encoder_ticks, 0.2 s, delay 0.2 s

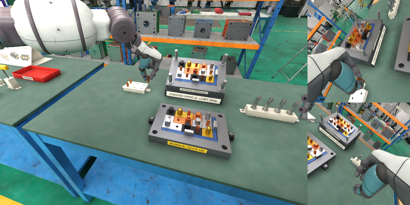R joints 147 78 -95 130 78 -72 45, 624 -301 172, 0 0 -100, 98 18 0, 23, tips 21 37 153, 33 79 155, 9 80 155. L joints 145 54 -105 104 82 -53 12, 819 215 125, 13 15 -98, -77 63 0, 0, tips 21 -42 153, 24 -70 156, 9 -56 79. Torso joints 283. Base. Camera 260 25 425, 76 23 -61, 29 -96 0
3723,2932,967,3531,2935,1227,2565,23,21,37,153,33,79,155,9,80,155,3696,2660,848,3233,2981,1449,2185,0,21,-42,153,24,-70,156,9,-56,79,283,0,0,2048

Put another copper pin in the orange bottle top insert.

3724,2932,967,3532,2934,1227,2565,23,21,36,153,33,79,155,9,80,154,3719,2634,845,3355,2909,1413,2356,0,22,-50,151,25,-62,153,9,-56,78,283,0,0,2048
